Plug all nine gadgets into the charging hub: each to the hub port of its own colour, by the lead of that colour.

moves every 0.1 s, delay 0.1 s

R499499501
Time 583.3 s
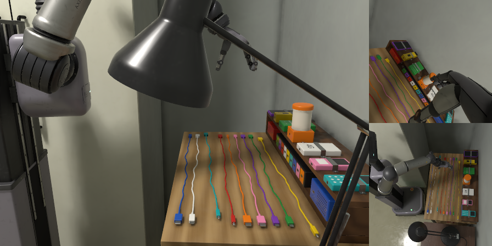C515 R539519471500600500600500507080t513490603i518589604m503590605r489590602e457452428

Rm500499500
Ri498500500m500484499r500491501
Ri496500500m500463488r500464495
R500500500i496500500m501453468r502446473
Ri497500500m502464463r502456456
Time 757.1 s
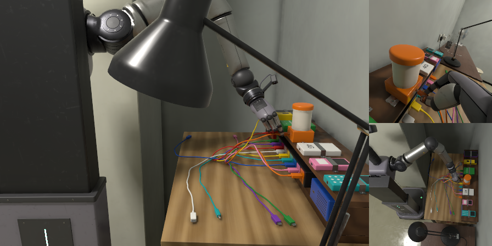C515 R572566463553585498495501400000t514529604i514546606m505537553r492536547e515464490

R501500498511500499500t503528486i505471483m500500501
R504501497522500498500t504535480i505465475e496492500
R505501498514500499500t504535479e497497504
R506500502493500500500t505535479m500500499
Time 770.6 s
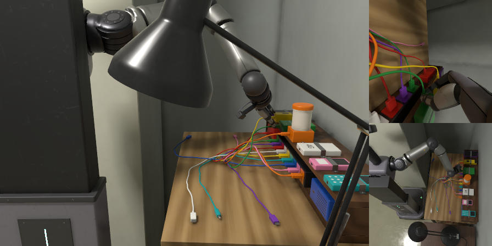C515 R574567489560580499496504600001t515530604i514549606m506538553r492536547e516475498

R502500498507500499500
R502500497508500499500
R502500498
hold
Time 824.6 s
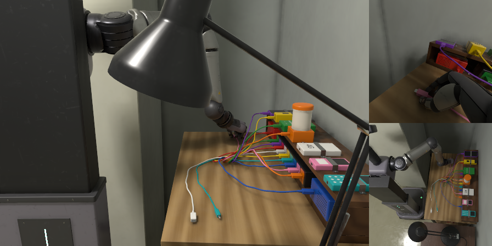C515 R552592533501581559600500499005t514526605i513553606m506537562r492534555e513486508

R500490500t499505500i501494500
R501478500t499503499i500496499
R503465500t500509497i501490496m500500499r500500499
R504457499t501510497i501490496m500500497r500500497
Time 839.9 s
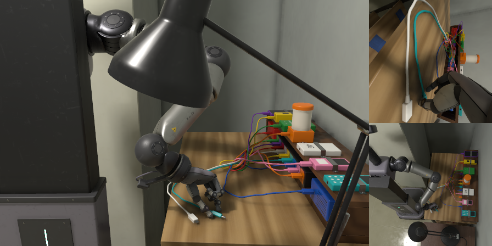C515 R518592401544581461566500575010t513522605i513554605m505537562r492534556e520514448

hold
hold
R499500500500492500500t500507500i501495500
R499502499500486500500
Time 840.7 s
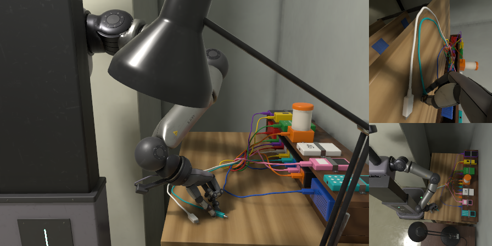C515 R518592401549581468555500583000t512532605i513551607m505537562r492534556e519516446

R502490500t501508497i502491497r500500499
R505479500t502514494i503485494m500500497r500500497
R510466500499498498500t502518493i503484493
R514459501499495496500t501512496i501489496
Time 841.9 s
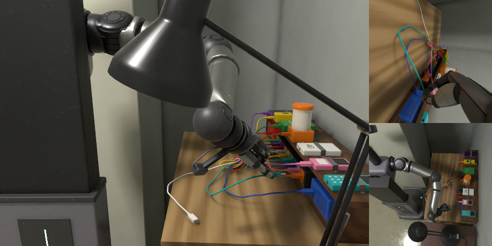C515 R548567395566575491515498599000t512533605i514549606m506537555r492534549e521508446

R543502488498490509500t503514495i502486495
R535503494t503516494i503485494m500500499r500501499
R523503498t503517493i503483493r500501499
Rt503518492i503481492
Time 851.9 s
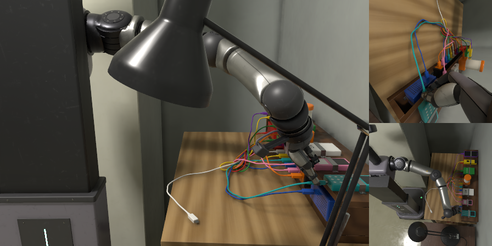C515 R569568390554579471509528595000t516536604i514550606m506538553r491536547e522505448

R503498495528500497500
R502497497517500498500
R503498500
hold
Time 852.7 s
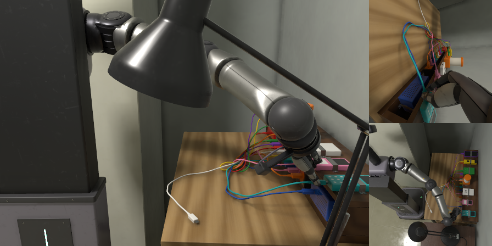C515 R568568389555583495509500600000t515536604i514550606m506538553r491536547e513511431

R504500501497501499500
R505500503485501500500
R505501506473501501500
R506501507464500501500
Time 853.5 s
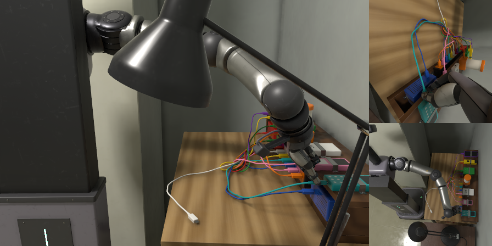C515 R569568390554579471509529595000t516536604i514550606m506538553r491536547e522505448

R502498495529500498500t502533480i508462474
hold
hold
hold
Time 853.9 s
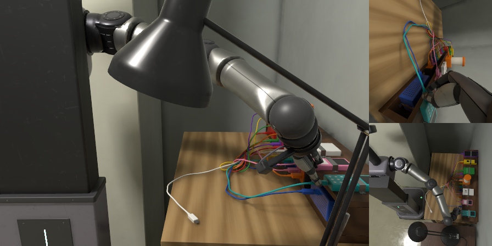C515 R569568389555583493509502600000t514535604i514550606m506538553r491536547e514510432

R502499501501500499500
hold
hold
hold
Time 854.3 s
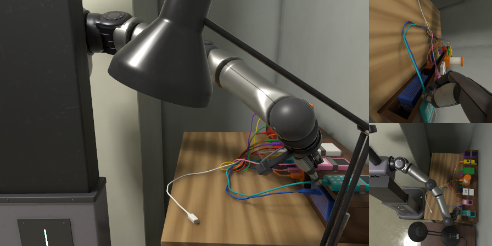C515 R569568389555583495509500600000t514535604i514550606m506538553r491536547e513511431

R503500500504500499500
R504500499505500499500
R504500500497500499500
R505500503485501500500
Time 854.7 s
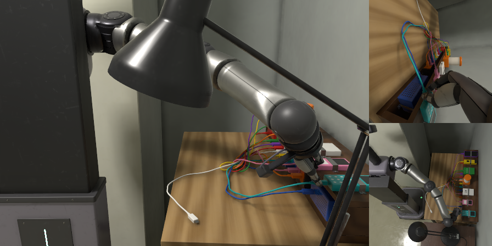C515 R569568389556583498509497600000t514535604i514550606m506538553r491536547e511511428

R505501506474501501500
R505501507466501501500
R504500506468500501500
R504500502488500500500e509497520
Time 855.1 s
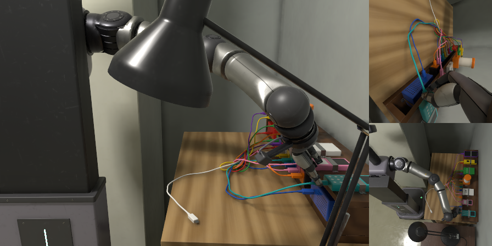C515 R569568390555580476510523597000t515535604i514549606m506538553r491536547e519508441

R504500498512500500500
R503500494530500499500
R501499495531500498500
R498499498521500498500
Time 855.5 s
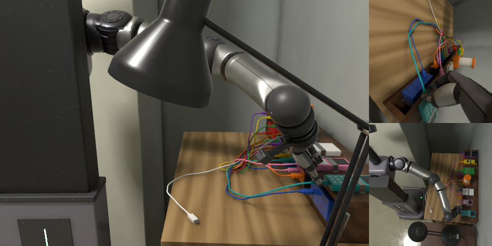C515 R570568390554582483509514599000t515535604i514549606m506538553r491536547e519509441

hold
R499499502
hold
hold
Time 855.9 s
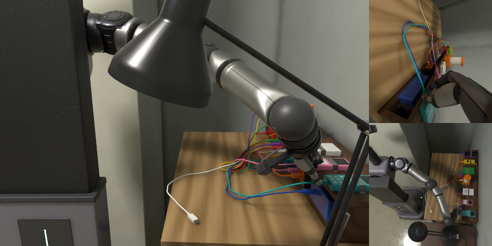C515 R569568390555583494510501600000t513535604i514549606m506538553r491536547e513511432

Rt505534479i508463475
hold
Rt503526487i505472485
R500499501t501508497i502491497
Rt500499500i500501500
Rt500498500i500502500
Rt499497500i499503500
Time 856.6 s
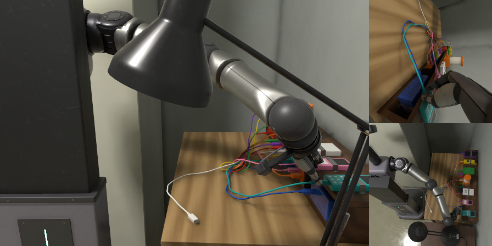C515 R569568389556583494510500600000t514533605i514551606m506538553r491536547e513511432

R499499501t499495500i499503500
Rt499490499i499507499m500499504r500499504
Rt499492500i499503500m500498506
Rt500495500i500501500m500499507r500500505
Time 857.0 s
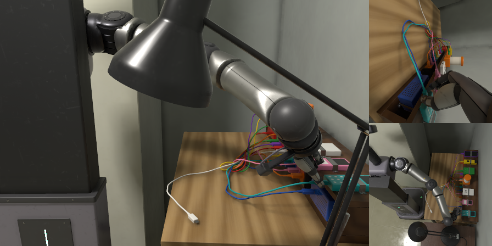C515 R569568389556583494510500600005t513528604i513555606m506537553r491536547e513511432

Rm499500505r500499505
Rm500500502
Rm500500502r500499503
R497497501m500500502
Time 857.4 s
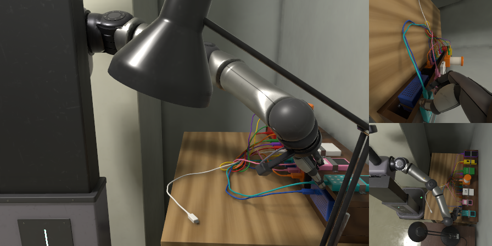C515 R569568389556583494510500600010t513523604i513556606m505536560r491534554e513511432

R492488501
R485478502500501501500
R474473504499505504500
R462474507498511509500
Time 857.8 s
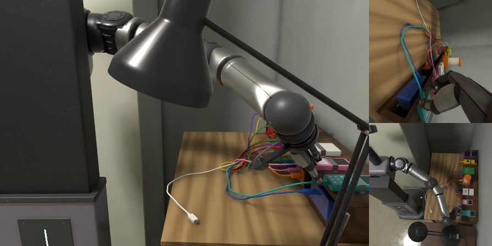C515 R567564389555583494510500599010t513523604i513556606m505536562r491534555e515510434

R446481510498520516500
R432489513497528520500
R421499514497535517500
R415509516497538510500
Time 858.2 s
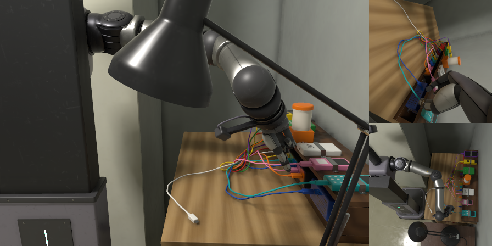C515 R550559391539590481531506595010t513523604i513556606m505536562r491534555e522504446

R414521516496540497500
R417529515495539488500
R425534513494535483500
R435536511494529483500
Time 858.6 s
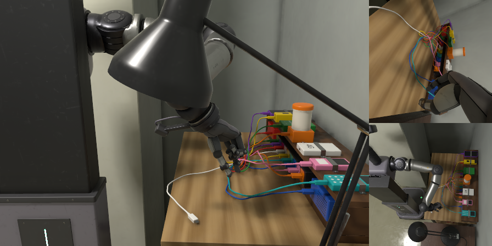C515 R524566396530588463568507573010t513523604i513556606m505536562r491534555e525500456

R450538509495520488500e492529484
R463539507496512493500e491530485
R474538505498506497500e490528486
R481534504e491523488
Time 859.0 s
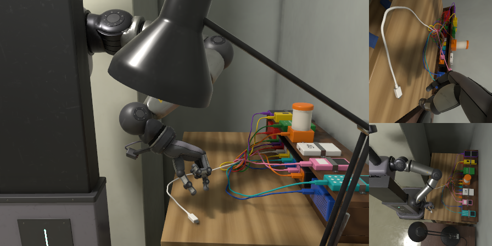C515 R508578398532581451583500556010t513523604i513556606m505536562r491534555e522508451

R488523502e493516492
hold
R497504501
hold
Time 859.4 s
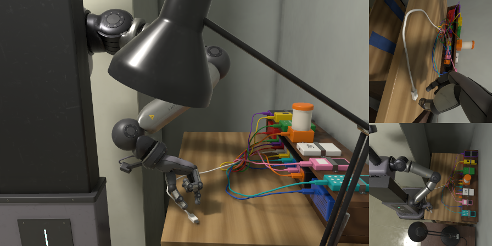C515 R504585398532581451584500554010t513523604i513556606m505536562r491534555e520514448

hold
R499500501
R499506501
R499512501
R500517501
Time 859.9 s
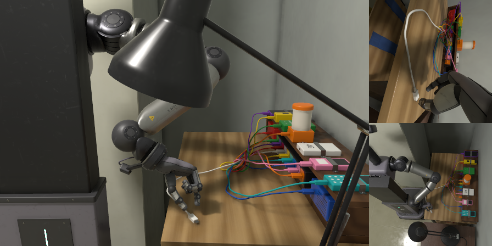C515 R504586398532581451584500554010t513523604i513556606m505536562r491534555e520515448

R500518501
R499513501
R499507501
hold
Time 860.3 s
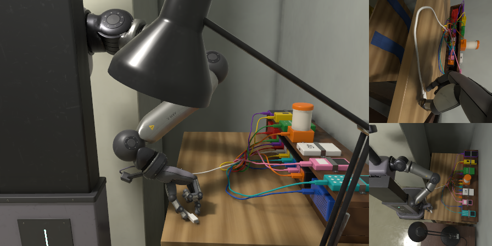C515 R504591398532581451584500554010t513523604i513556606m505536562r491534555e519517447

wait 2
Ri499499499
Rt500504500i500494499
R499501500500499500500t500505500i500494500
R500502500
Rt500505500i500495500
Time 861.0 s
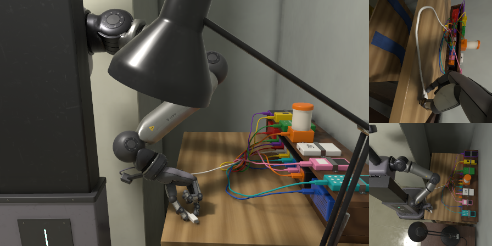C515 R504592398532581451584500554006t512525604i513552605m505536562r491534555e518517447

Rt500505500i501494500
Rt500501500i500496500
R500500500t501507498i501492497m500500499r500500499
R501491499t502513495i503486494m500500498r500500497
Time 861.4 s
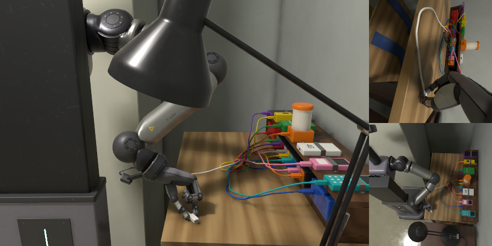C515 R504592399533581451583500555003t512527605i513550607m505536562r491534555e518518447

R502478499t502518493i503482492m500500497
R504464500t502515494i502486494
R505456501t501509497i501492497m500500497r500500498
R509455505500497500500t501507498i501494498r500500498
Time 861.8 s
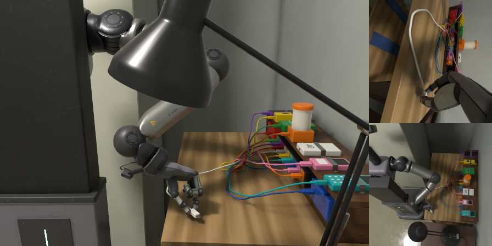C515 R505587398532581451583500555001t512528604i513548605m505536560r491534552e520515448

R514456510500493500500m500500497r500500498
R526458520500486500500r500500498
R537462530500479500500m500500497r500501498
R546465539500473500500
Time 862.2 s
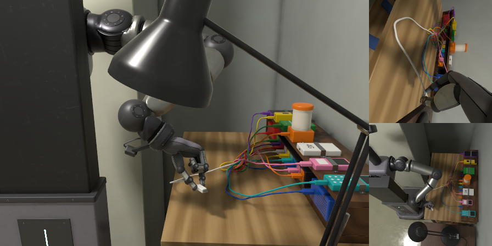C515 R510573401535581453580500560002t512528604i513549605m505536557r491534550e523506453

R551470543500470500500
R554476545500469499500m500501499r500501499
R556483546500469499500
R557492546500469499500
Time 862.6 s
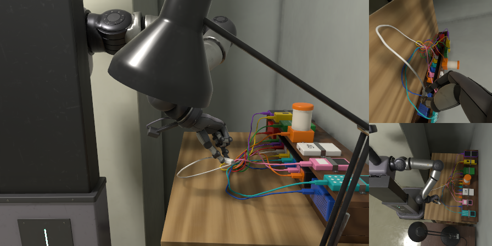C515 R526563413547581466558500581002t512528604i513549605m505537554r491535549e526494465

R559499545500470500500
R560505544500470500500e497483516
R560509543500472500500e498489510
R555511536500476499500t502509497i501492497m500500499r500500499
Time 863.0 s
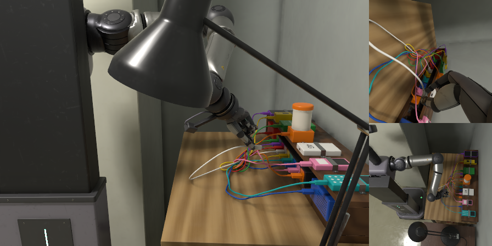C515 R546562428556581484528500596003t512528604i513549605m506537554r491536548e525488474

R548511527500482499500t502510497i502490497
R541512517500489499500t502512496i502489496
R534511508t502514495i502487495
R522507503500498500500t502515495i502486494
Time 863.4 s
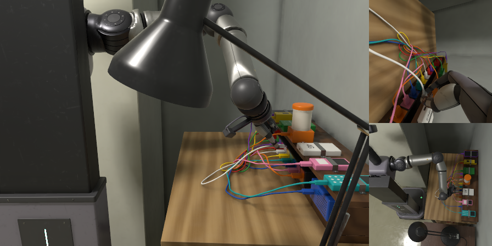C515 R563566438559581497505500600002t513528604i514549605m506537553r491536547e525487474

R511503501t502513496i502487495
Rt501508498i501493498
Rt501507498i501494498
hold
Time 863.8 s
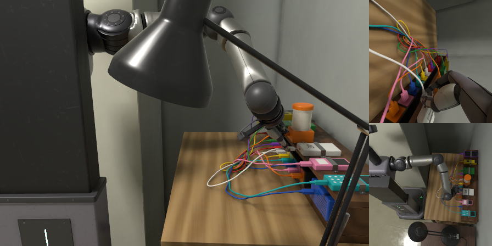C515 R568568438559581498503500600002t513528604i513549605m506537553r491536547e526489473

hold
R500500500501501500500i501493498
R501501500503501500500
R503500500
R505500500502501500500
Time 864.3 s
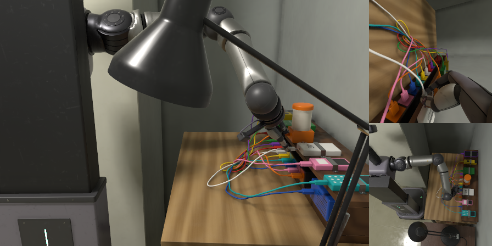C515 R569568438559581499504499600003t513528604i513549606m506537553r491536547e526489472

R506499500
R505500500
R504500500
Rt501509497i502491497
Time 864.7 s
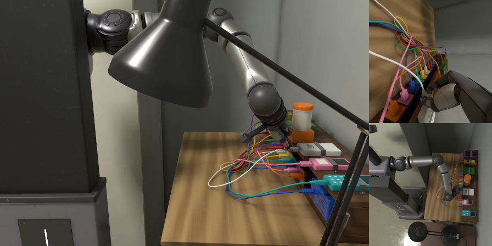C515 R570568438558581500505497600003t513528604i513549606m506537553r491536547e526490471

Rt501511497i502489496
Rt500512496i502487495
Rt500514495i502486494
Rt500515495i502485494
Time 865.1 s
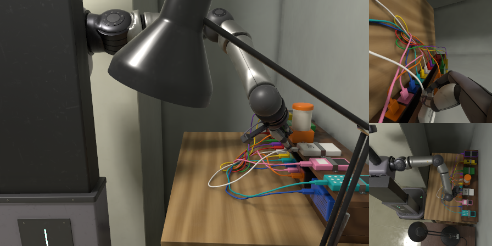C515 R571569438558581500505497600002t514528604i514549605m506537553r491536547e526490471

R501499500502500500500t501523490i504478489
R501499499505500500500t502526488i505475487
R502499499503500500500
R502499501494500500500
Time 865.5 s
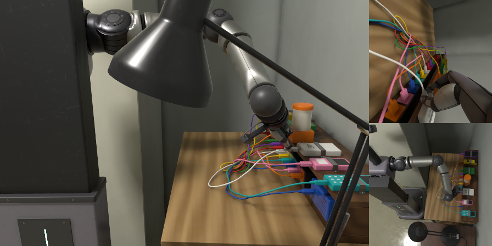C515 R571568438558581501505495600001t514529604i513548605m506537553r491536547e526491470

R503499501490500500500i505474487
R503499501495500499500
R503500500501500499500
R503500499
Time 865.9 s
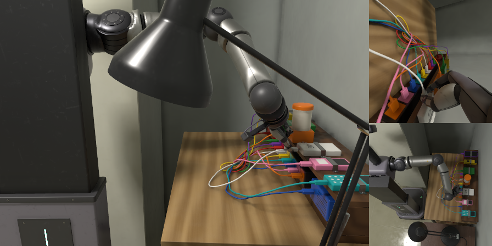C515 R571568438558581497505500600001t514529604i514549605m506537553r491536547e526490472

hold
hold
R502499500500500500500
hold
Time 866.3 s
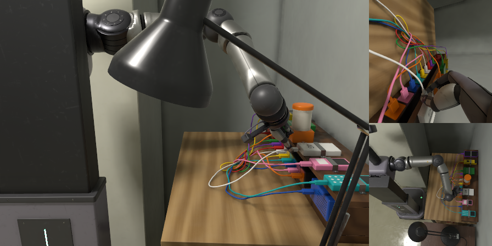C515 R571568438558581500504497600001t514530604i514549605m506537553r491536547e526490471

hold
R503500499507500499500t501529485i506470482
R504501498512500499500t502533481i507467478
R505501499506500499500i507466478
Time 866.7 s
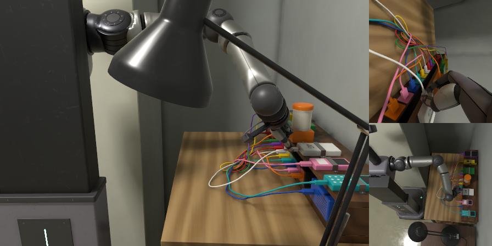C515 R571568438558581501504496600001t514530604i514549605m506537553r491536547e526491470

R505500500494500500500t503534481
R505498503483500500500
R504497504480500500500
R503498502491500500500
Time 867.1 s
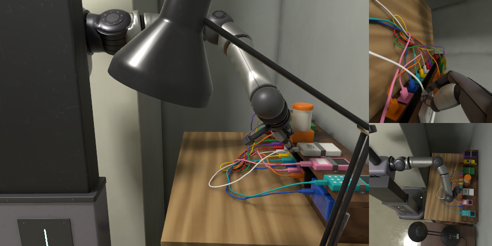C515 R571568437558582501504496600001t514530604i514548605m506537553r491536547e526491470

R503499499503500499500
R503501498508500499500
R503500499507500499500
hold
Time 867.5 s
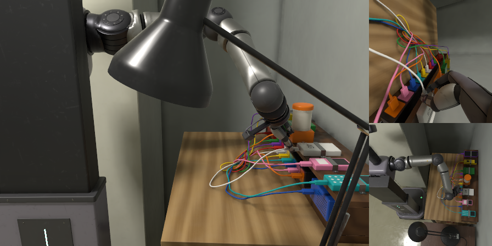C515 R571568438558582497504500600001t514530604i514548605m506537553r491536547e526490472

hold
R503500500
hold
R504500499503500499500
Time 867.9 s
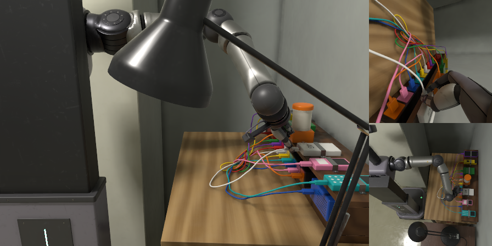C515 R572568438558582500505497600001t514530604i514548605m506537553r491536547e526491471

R504501498510500499500
R505501499
R505501500500500499500
R505500502488500500500
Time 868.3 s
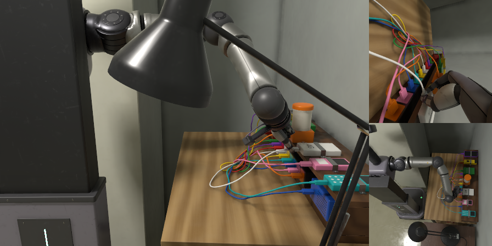C515 R572568437558581506505490599001t514530604i514548605m506537553r491536547e526493468

R505498504480500500500e498478520
R505498503
R504498500498500500500
R503499498507500499500
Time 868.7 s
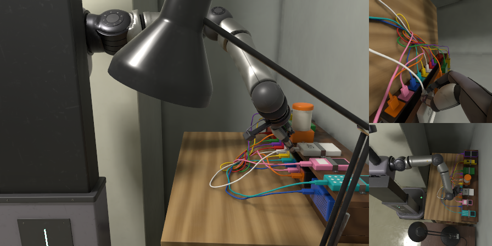C515 R572568438558581494505504600001t514530604i514548605m506537553r491536547e526488473

hold
hold
R503500500
Rt501534480i507466477
